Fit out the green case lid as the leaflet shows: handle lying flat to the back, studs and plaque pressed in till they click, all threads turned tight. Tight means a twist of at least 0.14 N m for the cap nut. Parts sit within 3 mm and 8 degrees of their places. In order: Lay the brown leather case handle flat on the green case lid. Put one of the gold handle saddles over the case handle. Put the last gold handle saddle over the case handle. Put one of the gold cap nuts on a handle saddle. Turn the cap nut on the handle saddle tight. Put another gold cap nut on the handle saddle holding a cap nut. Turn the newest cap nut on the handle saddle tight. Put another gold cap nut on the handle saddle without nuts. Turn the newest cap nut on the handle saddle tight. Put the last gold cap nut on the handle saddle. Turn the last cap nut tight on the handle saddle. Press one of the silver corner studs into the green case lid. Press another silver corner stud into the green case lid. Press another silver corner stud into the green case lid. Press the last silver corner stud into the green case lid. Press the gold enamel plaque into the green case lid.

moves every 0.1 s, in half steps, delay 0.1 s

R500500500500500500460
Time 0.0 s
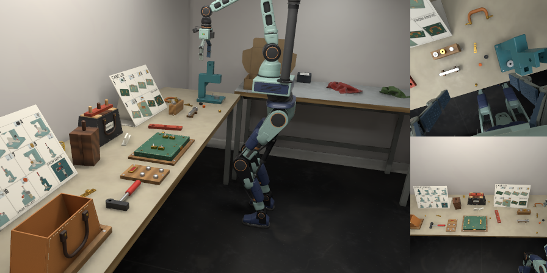C520 R503576811500600500532500595138e583473797

R493506505500494500460
R481516511500486500460
R458532524500472500460
R436550539500456500460
R420564549500444500460
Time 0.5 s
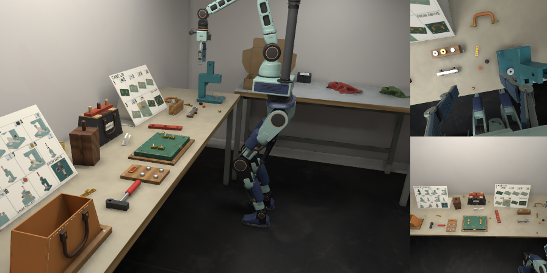C520 R497581815500600500516500599096e577474798

R413570552500438500460
R411570553501438502465
R412570555499438503500
R410568555499438503500
R410568555500438504500
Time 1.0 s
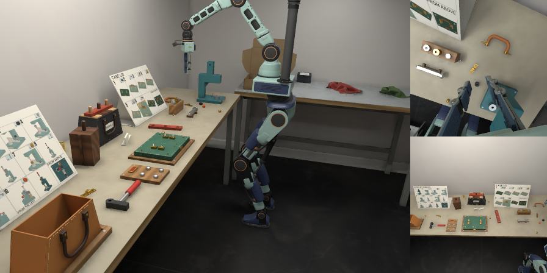C520 R473600829501600499459501591039e550489809

R409570554501436504500
R412570555501436504500
R411572553500436504500
R411572553500438504500
R426582547501448504500
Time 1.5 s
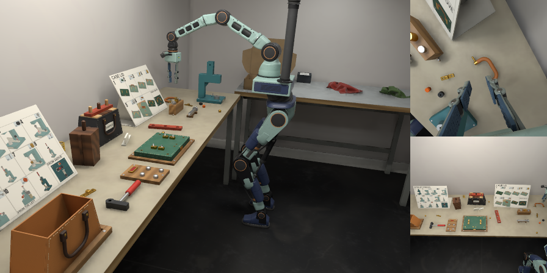C520 R449619844501600499414501552039e530516823

R446594533501464504500
R468584518501480504500
R486562508
R494532500
R497512499
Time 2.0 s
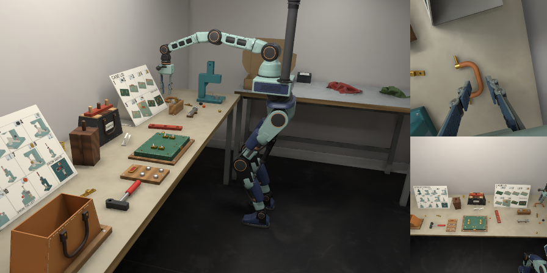C520 R439640850501600500405501530039e520545827

hold
hold
R500508500
R500518500500498500500
R500532500
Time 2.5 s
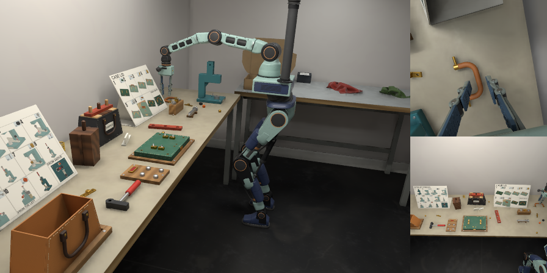C520 R439642850500600500405500530039e520546827

R500540500
R502536499
R502522499
R500510500
hold
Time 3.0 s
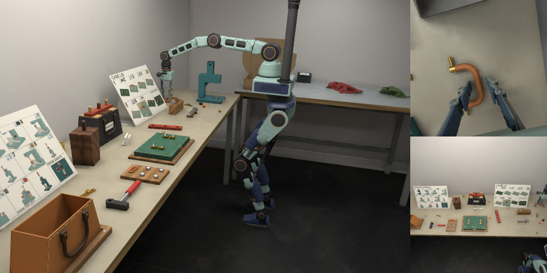C520 R439650850500600500404500529039e519551827

R500500500
R500500500500500500460
R500500500
hold
hold
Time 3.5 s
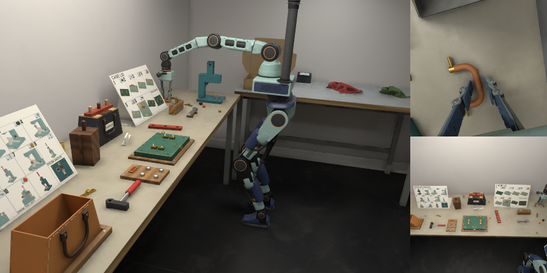C520 R439650850500600500404500529027e519552827

hold
hold
hold
hold
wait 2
R500482500
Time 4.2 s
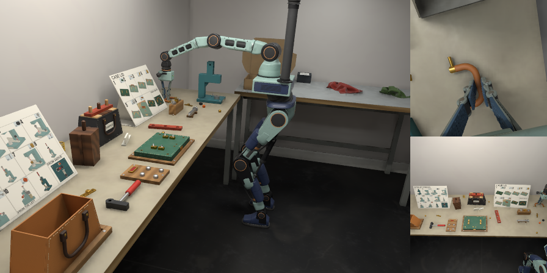C520 R439650850500600500404500529014e519552827

R500462500
R504430499
R513406495
R538398488
R564410478
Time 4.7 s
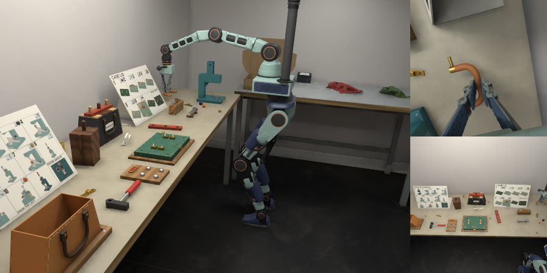C520 R440636850499600500404499529014e521539827

R584432473
R589454471
R573472477
R544484486
R519494493
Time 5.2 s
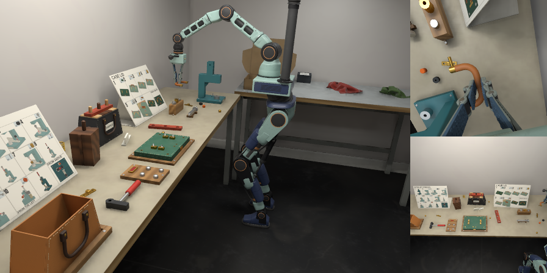C520 R460619843498600500404498530014e536508825

hold
R500500500
hold
hold
B500502500
B499505500
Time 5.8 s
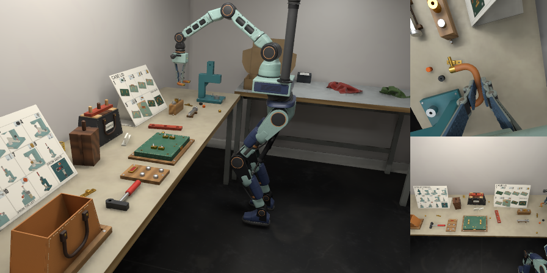C520 R463618842500600500404500530014e538506825

B499509500
B499513500
B498517500
B498520500
B497523500
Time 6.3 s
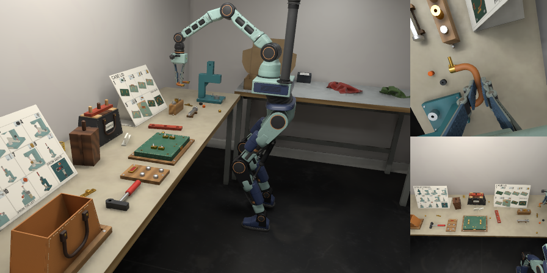C520 R462618837500600500404500530014e536506820

B497526499
B497528499
B497530500
B496532500
B496535500
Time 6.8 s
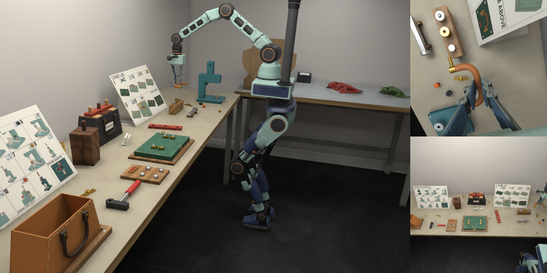C520 R459618822500600500405500530014e533506805

B496536500
B496537500
B496537499
B496538499
B496538500
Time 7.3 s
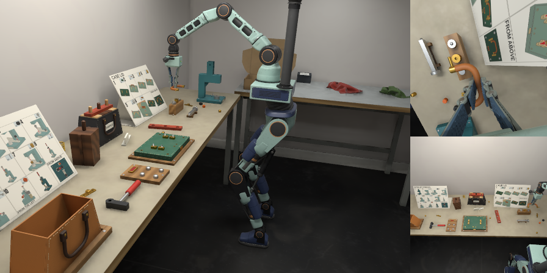C520 R455618803500600500405500530014e529506786

B496537500
B496537500
B496536500
B496534500
B496532499
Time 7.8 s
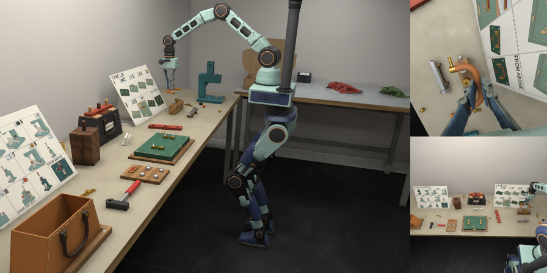C520 R450618783500600500405500530014e525506765

B496531499
B497528500
B497525500
B498522500
B498519500
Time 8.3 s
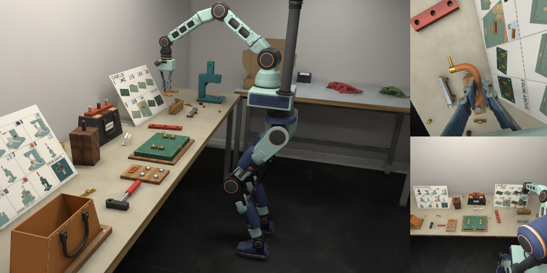C520 R447618767500600500405500530014e522506750

B498515500
B499511500
B499508500
B500505500
hold
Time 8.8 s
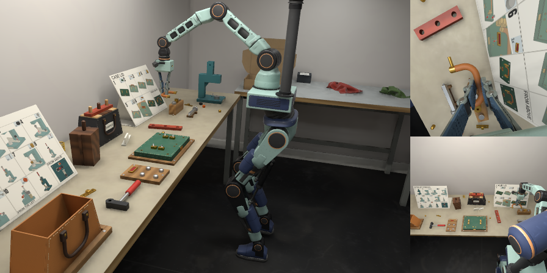C520 R445618759500600500405500530014e520506742

hold
hold
hold
hold
R501500485
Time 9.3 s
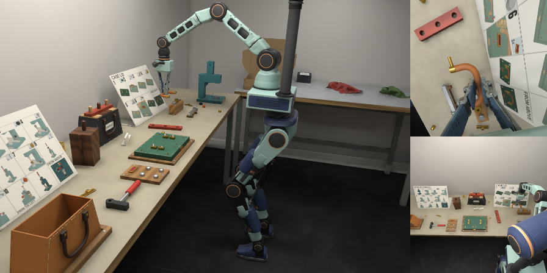C520 R445618759500600500405500530014e520506742

R500502466
R499504436
R500506410
R501506395
R502506386500498500500
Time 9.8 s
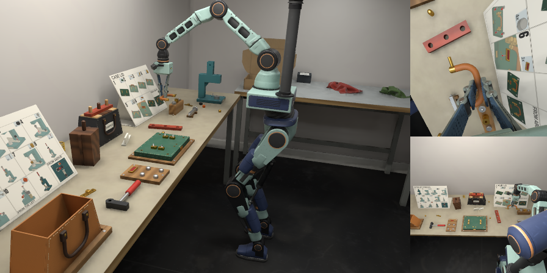C520 R445619743500600500405500530014e519504736

R501506384
R502508386
R502508386
R501506389497498499500
R502508386
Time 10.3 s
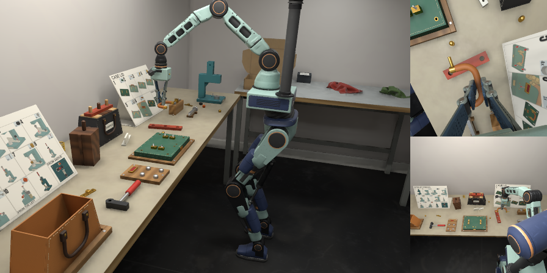C520 R445621711500600500404500529014e517502721

R502508386
R500508387
R501506389
R501508389500498500500
R502508386
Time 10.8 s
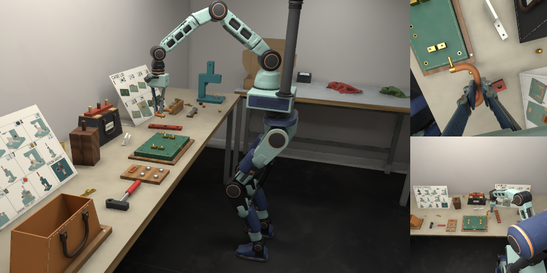C520 R445624680500600500404500528014e514505706

R501508384
R501508384
R499508385
R501510389
R502520397498498501500
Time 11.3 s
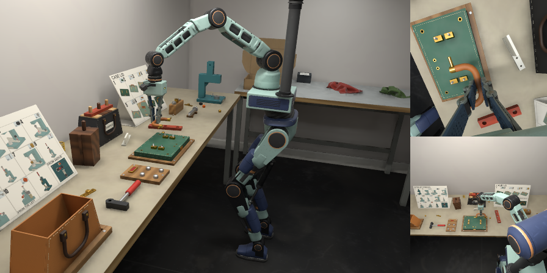C520 R445626648500600500404500528014e511513689

R502530414
R499536453
R498532484
R499518498
hold
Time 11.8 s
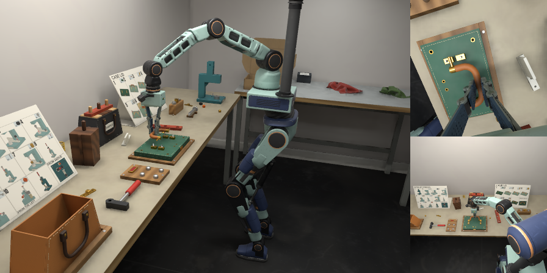C520 R445634633500600499404500527014e509524678

hold
hold
R497514499503500501500
R499526496
R499530496
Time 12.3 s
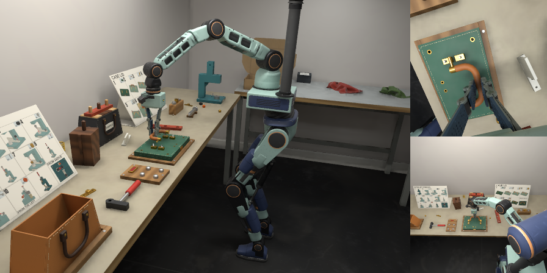C520 R445636633500600500404500527014e509525677

R500524500
R500522500
R500518500
R500510500
hold
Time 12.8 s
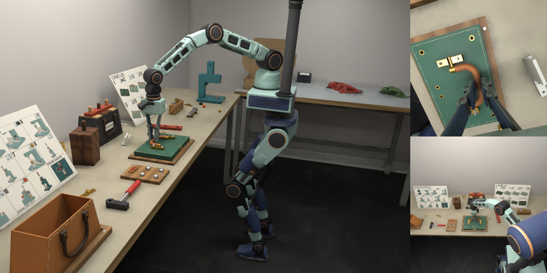C520 R445642632499600500404499527014e508529676

hold
R500500500500500500520
hold
hold
hold
hold
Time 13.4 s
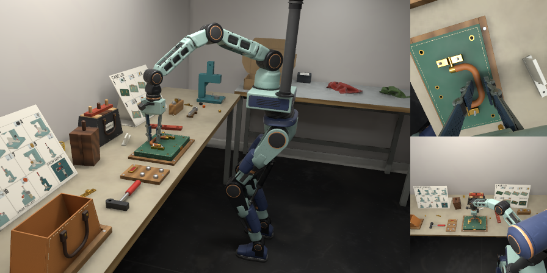C520 R445642632499600500404499527034e508529676

hold
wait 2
R500484500
R501464502
R506438515500504500500
R512426536500508500500
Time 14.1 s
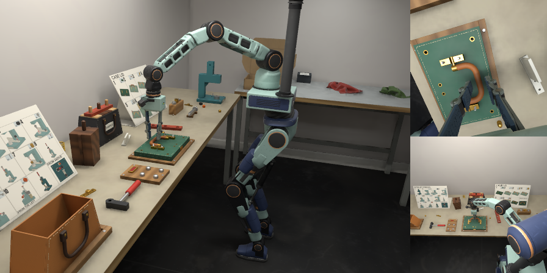C520 R445637633499600500404499527034e508527677

R522444569500518500500
R533476599501530497500
R538494612501534497500
R539498614500534500500
R538500612500532500500
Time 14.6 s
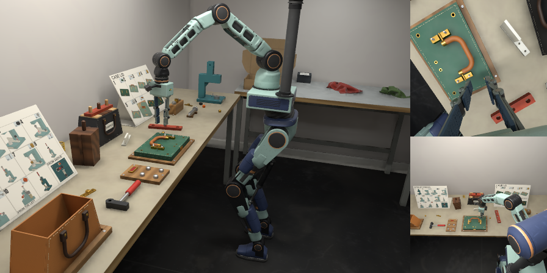C520 R453627656499600500413499549034e515508688

R539500614501532497500
R538500612501532497500
R538500612501532497500e526466540
R537500614501532497500e525470538
R536500613502532499500
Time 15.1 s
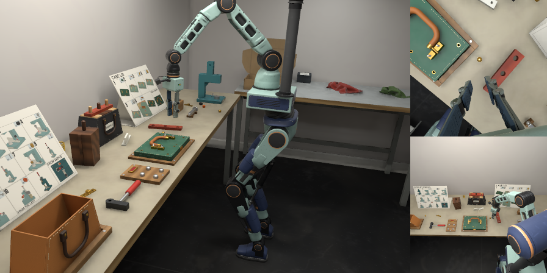C520 R464627687499600500432500573034e523495702

R538500612500532500500
R538500612499532498500
R538500612501532497500
R537500610502532499500
R538500612502532499500
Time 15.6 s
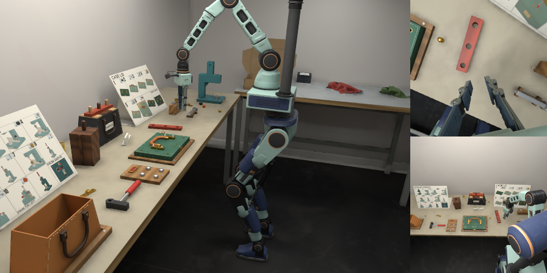C520 R475627718500600500458500591034e529489714

R537500614500532500500
R536500613500532500500
R534500613501532497500
R530500613501532497500
R524500615500534500500
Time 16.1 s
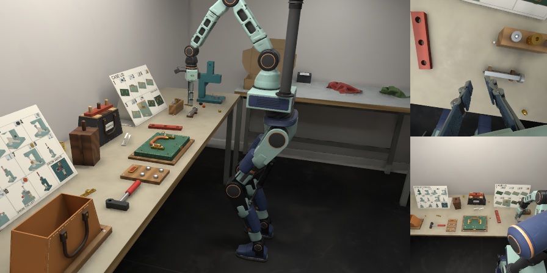C520 R485627750500600500487500599034e534488728

R516500616500534500500
R506500619502534499500
R497502617502532499500
R491502617502532499500
R481500618502532499500
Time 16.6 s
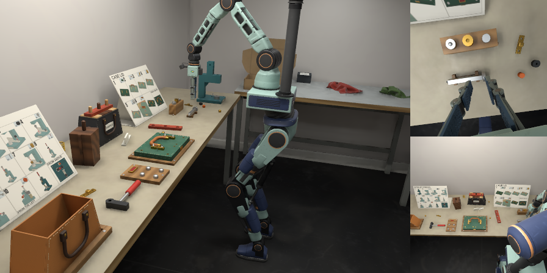C520 R487627782500600500519500598034e533493742

R473500617501532502500
R470502614501532502500
R469508612503532501500
R473532593502526499500
R479556570501520502500
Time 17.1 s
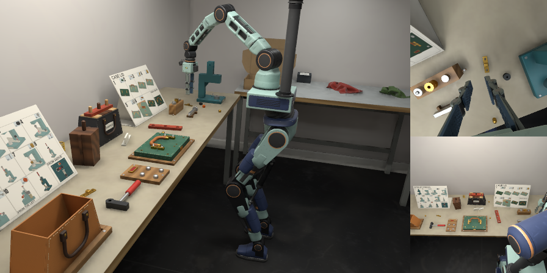C520 R480628814500600500548500588034e527508756

R488556537501512502500
R497540510
R499520498
R500508500
hold
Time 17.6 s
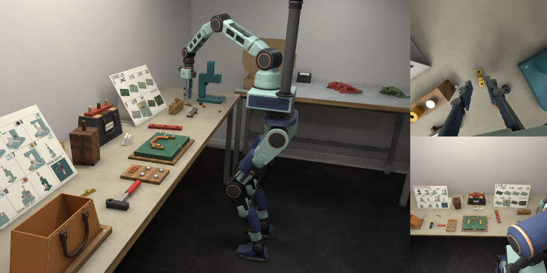C520 R478639820500600499554501584034e523521764

hold
R502508499
R504518500502498499500
R505532502
R503538503
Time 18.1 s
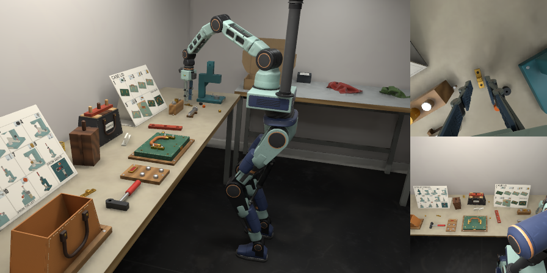C520 R479642821500600500553500585034e523521764

R503534503
R502524499
hold
R500502500
R500500500501500502466
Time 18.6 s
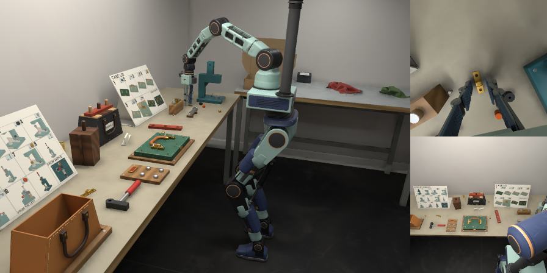C520 R479648821500600500553500585034e522526766

hold
hold
hold
hold
hold
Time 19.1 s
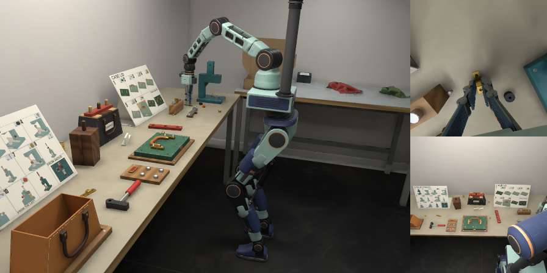C520 R479649821499600501553500585015e522525766

hold
hold
R500484500
R500464500e498480484
R500432496e506460476
R503412484e515442471
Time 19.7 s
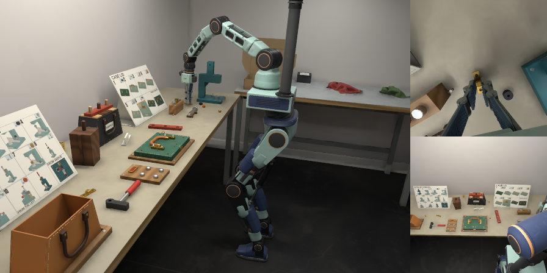C520 R479645821499600501553500585015e522523764

R508418452499498498500e518428457
R514440418499496498500
R516468394499494498500
R517488387499494498500
R518500384499494498500
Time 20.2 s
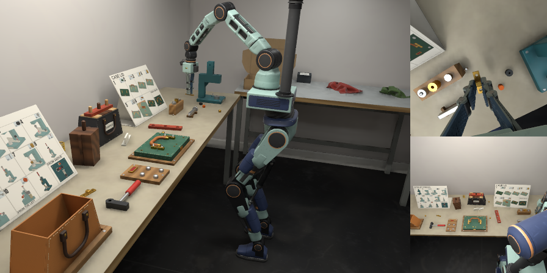C520 R482627804499600501551500586015e527504751

R518500384499494498500
R518498384497496499500
R518500384497496499500
R518500384499494498500
R516500385499494498500
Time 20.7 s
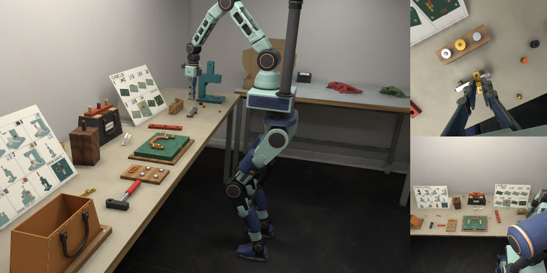C520 R486627772499600501547500588015e531491734

R513500382497494499500
R509498383498494501500
R504498381500494500500
R499500383499494498500
R489500386499494498500
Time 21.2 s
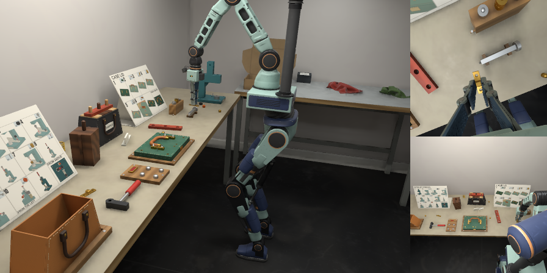C520 R489627740499600501542499591015e536485718

R485500386498494501500
R478500384498494501500
R472500385498494501500
R465502389
R460500389498494501500
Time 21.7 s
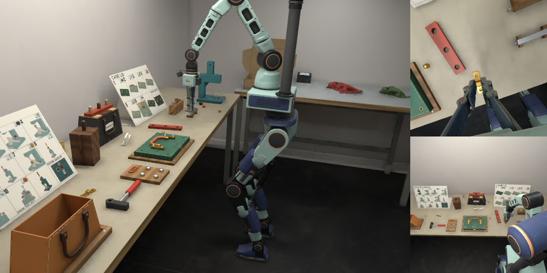C520 R484627708499600501536499593015e535486703

R460500389500494500500
R460500389500494500500
R460500387498494501500
R461500391499494503500
R461500391499494503500
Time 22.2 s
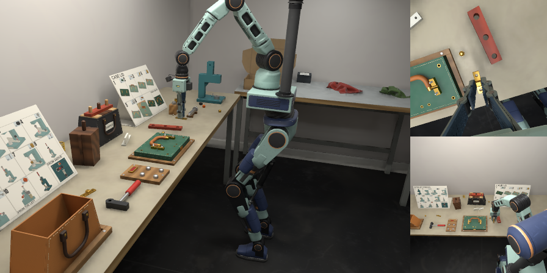C520 R473627677500600501532499595015e531492687

R460502389498494501500
R463506396498494501500e484544446
R468510409
R479520444499498503500
R490528478
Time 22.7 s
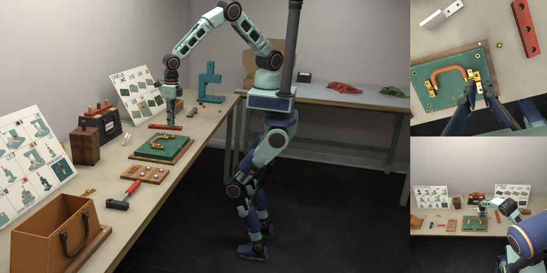C520 R463628648499600501527499596015e526503673

R497520497
hold
hold
hold
R501508502499500498500
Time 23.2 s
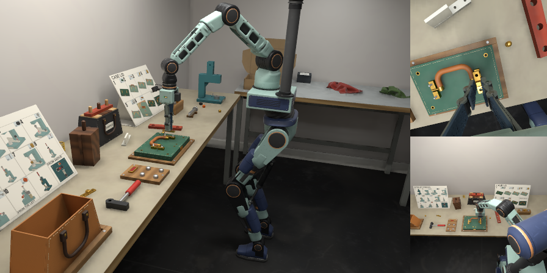C520 R461632645498600501526500596015e525507671

R501516504
R501520502
R500518500
R500516500
R500514500
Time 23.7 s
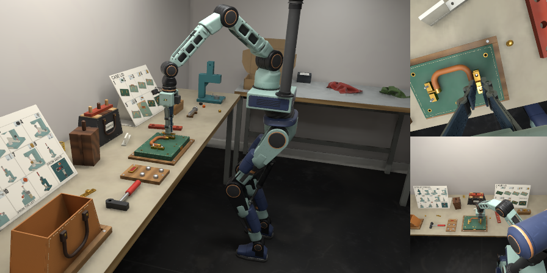C520 R461636646499600500526500596015e523509671

R500508500
R500502500
hold
hold
R500500500500500500510
R500500500500500500509
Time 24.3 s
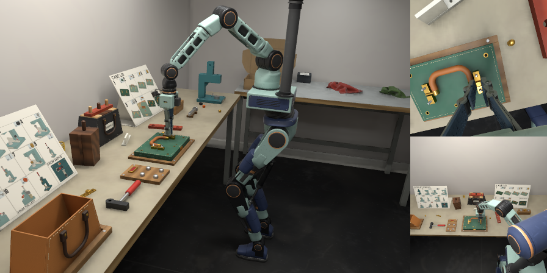C520 R461638646499600500526500596015e522510670

hold
hold
hold
hold
R500490500
R500478500
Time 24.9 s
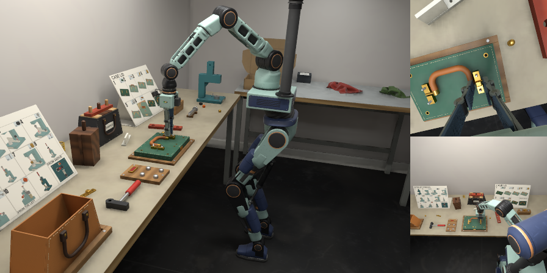C520 R461638646499600500526500596024e522510670

R500462500
R500452500
R500458500
R500474500
R500488500
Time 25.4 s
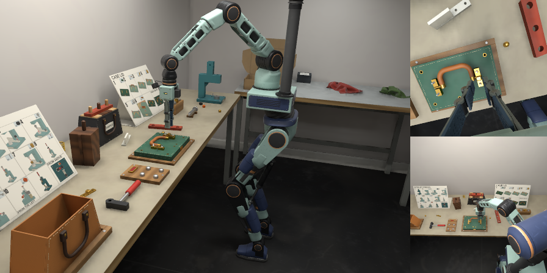C520 R461628646499600500526500596024e526504672

hold
hold
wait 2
B500503500
B501506500
B502509500
